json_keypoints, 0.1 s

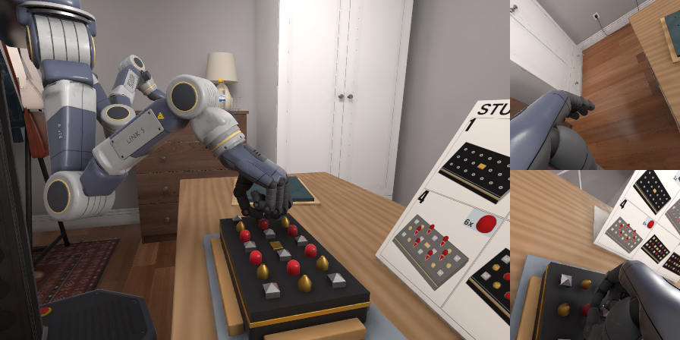R 360 -565 63, 0 -1 -100, 72 -69 0, 0, tips 18 37 107, 19 52 108, 6 44 74, -10 40 67, -21 39 60. L 401 175 194, 0 -1 -100, -100 0 0, 96, tips 15 12 123, 21 -106 124, 4 -106 125, -13 -107 122, -28 -104 102. Base. Camera 108 -942 248, 51 83 -21, 85 -52 0
{"right": {"points": [359.7, -564.8, 182.7, 352.6, -558.6, 62.6, 367.1, -572.4, 62.7], "thumb": [17.8, 36.7, 106.8], "index": [19.5, 52.4, 108.2], "middle": [6.3, 43.5, 74.1], "ring": [-9.6, 40.0, 66.5], "little": [-21.1, 38.7, 59.8]}, "left": {"points": [400.9, 176.4, 314.2, 343.4, 175.0, 194.0, 459.4, 174.7, 194.4], "thumb": [15.1, 12.0, 123.1], "index": [21.1, -105.7, 124.2], "middle": [4.0, -106.2, 125.3], "ring": [-12.5, -106.9, 121.5], "little": [-28.1, -104.4, 102.2]}, "base": [0.0, 0.0, 0.000]}

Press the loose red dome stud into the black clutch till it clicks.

{"right": {"points": [359.6, -564.7, 181.7, 352.5, -558.5, 61.6, 367.0, -572.4, 61.7], "thumb": [17.8, 40.6, 106.8], "index": [19.5, 51.7, 108.1], "middle": [6.2, 43.6, 74.3], "ring": [-9.6, 39.9, 66.5], "little": [-20.9, 38.7, 59.8]}, "left": {"points": [400.8, 176.1, 314.2, 343.3, 174.8, 194.0, 459.3, 174.4, 194.5]}, "base": [0.1, -0.2, 0.000]}
